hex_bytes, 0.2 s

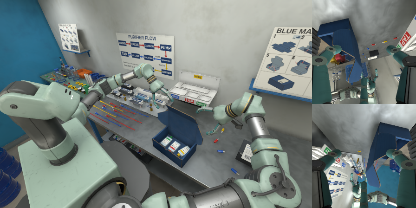R 233 526 541, -38 78 49, -87 -12 -48, 119, tips 0 -68 146, 58 34 147, -58 34 147. L 28 525 736, 51 78 -35, 43 12 89, 120, tips 0 68 146, 59 -34 147, -59 -34 147. Base. Camera 784, -5 59 80, 100 8 0

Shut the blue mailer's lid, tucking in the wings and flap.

7F680A8068008008002908008008008008008008008008007FF80280580080080027D800800800800800800800800800800800800
